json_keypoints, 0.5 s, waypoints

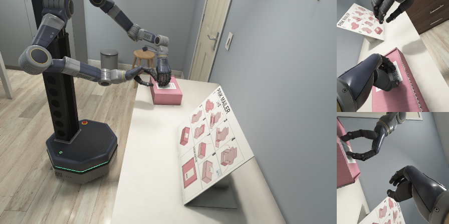R 535 -209 172, 93 -11 -35, 34 62 71, 19, tips 15 30 124, 21 64 126, 4 64 125, -12 63 121, -28 65 109. L 548 -36 88, -1 4 -100, -42 91 4, 29, tips 15 -24 124, 21 -69 125, 4 -68 125, -13 -72 123, -28 -72 110. Base. Camera 681 -1162 660, -4 83 -56, 98 14 15
{"right": {"points": [423.5, -195.5, 214.1, 528.8, -220.5, 158.7, 541.8, -196.7, 186.1], "thumb": [15.1, 30.1, 124.1], "index": [21.2, 63.6, 125.6], "middle": [4.4, 63.6, 125.2], "ring": [-12.2, 63.5, 121.4], "little": [-28.0, 65.2, 108.9]}, "left": {"points": [549.1, -39.8, 208.0, 537.3, -13.1, 89.0, 557.8, -57.9, 87.2], "thumb": [15.0, -24.4, 124.5], "index": [21.1, -69.3, 125.4], "middle": [4.0, -68.2, 125.0], "ring": [-12.9, -72.1, 122.8], "little": [-27.7, -72.2, 109.5]}, "base": [0.0, 0.0, 0.000]}

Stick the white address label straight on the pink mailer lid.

{"right": {"points": [424.7, -194.5, 213.5, 529.8, -219.6, 158.0, 542.9, -195.9, 185.3], "thumb": [15.2, 30.0, 124.1], "index": [21.1, 63.7, 125.6], "middle": [4.4, 63.9, 125.7], "ring": [-12.2, 63.1, 121.3], "little": [-28.0, 65.3, 108.9]}, "left": {"points": [546.3, -40.1, 200.3, 536.7, -9.4, 81.9, 558.0, -55.8, 79.2], "thumb": [15.2, -24.5, 124.5], "index": [21.0, -69.4, 125.7], "middle": [4.1, -71.6, 126.5], "ring": [-12.0, -70.6, 121.9], "little": [-27.5, -72.1, 109.5]}, "base": [0.0, -0.1, 0.000]}
